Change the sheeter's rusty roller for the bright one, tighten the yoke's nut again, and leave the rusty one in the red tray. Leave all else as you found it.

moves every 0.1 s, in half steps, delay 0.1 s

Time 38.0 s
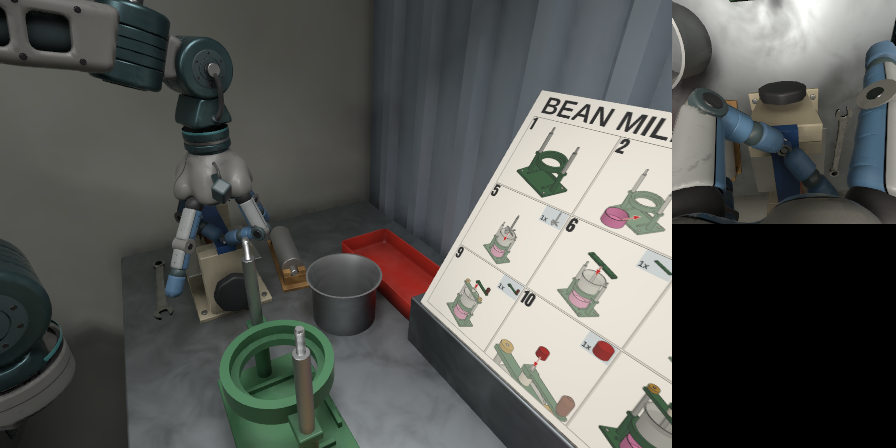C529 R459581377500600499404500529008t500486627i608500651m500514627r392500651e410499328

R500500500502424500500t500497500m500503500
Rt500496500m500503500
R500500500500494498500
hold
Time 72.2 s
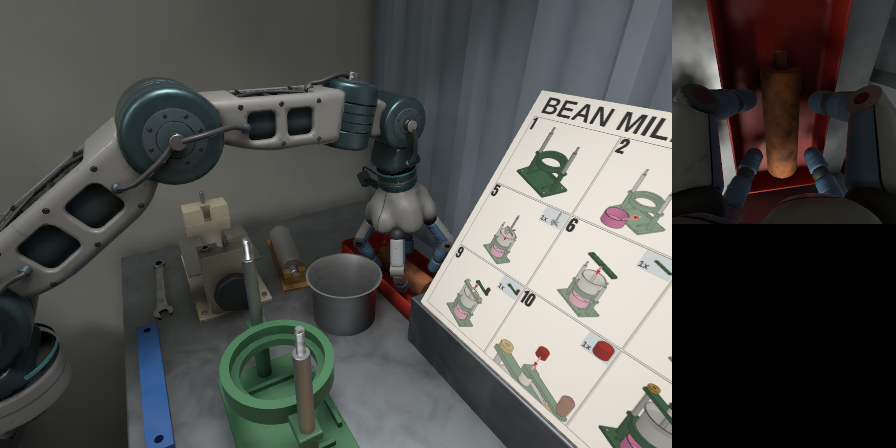C529 R531598392515598509596487473081t500448657i548500657m500548657r449500658e458528352

R468422511i501500500m500501500
R440436519499504506500
R417460528497510510500
R404482532494514511500
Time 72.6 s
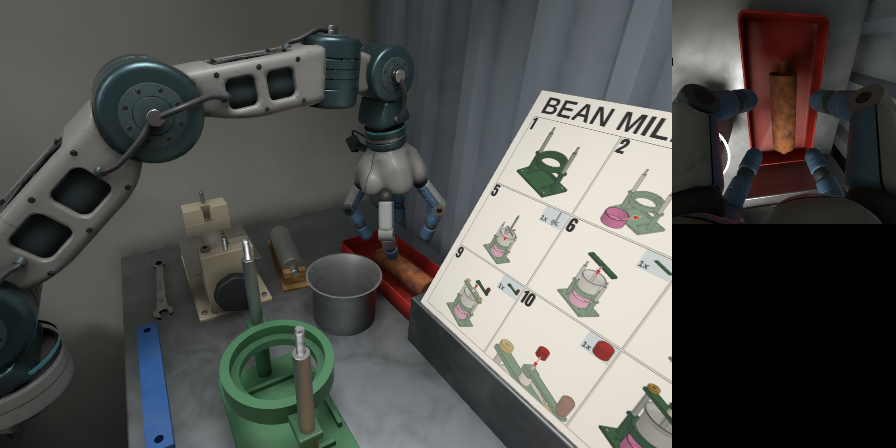C529 R524583394514599509595489472081t500450657i549500657m500549657r450500658e453522352

R400494533494514511500
R400500531494514511500
R402502531494514513500
R402500533494512513500e465484505
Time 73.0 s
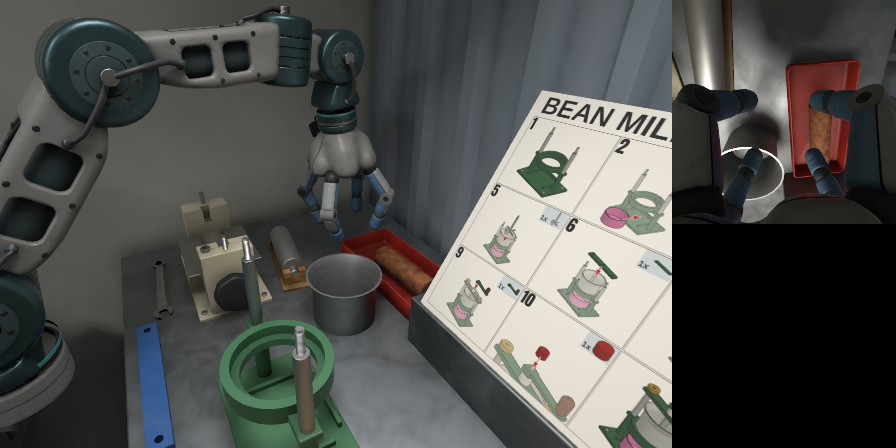C529 R503581401508600504593494463081t500450657i549500657m500549657r450500658e441513354

R406500532494512511500e469488503
R417500526497512508500
R432504522499508504500
R455514515500504502500
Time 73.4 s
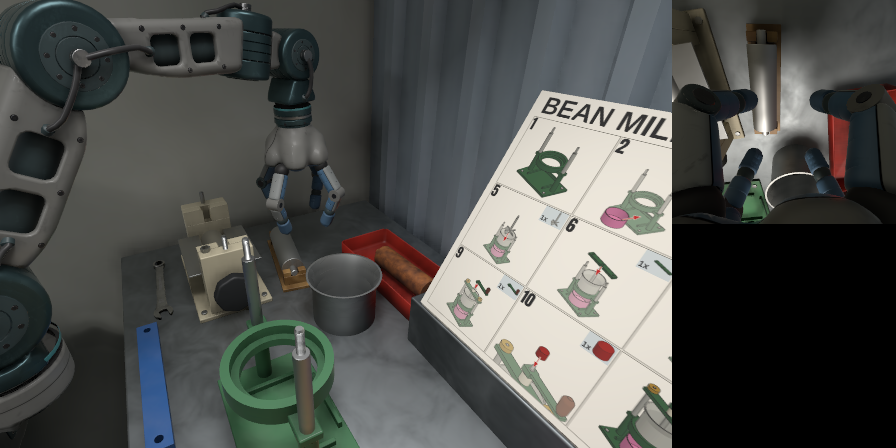C529 R484581407501600500589499455081t500450657i549500657m500549657r450500658e434510355

R475520506
R491516503
R498506500
hold
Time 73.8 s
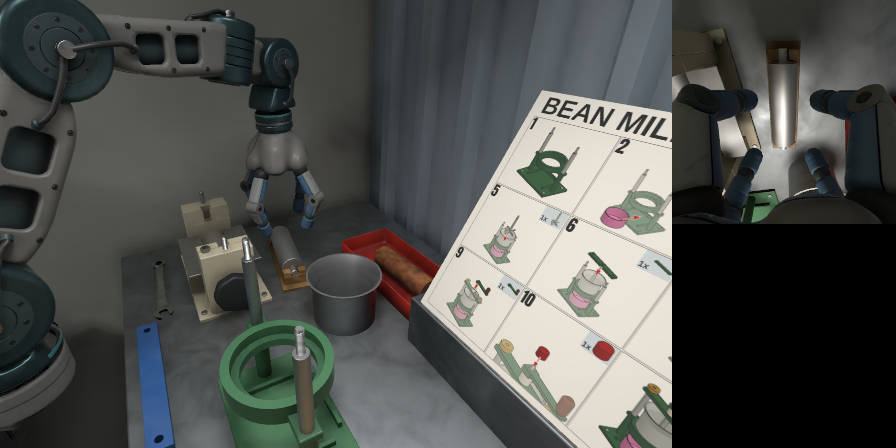C529 R477584409501600500588499453081t500450657i549500657m500549657r450500658e431509354

hold
hold
hold
R500510500t500504500i496500500m500496500r504500500
R500524500t500506499i491500499m500491499r509500499
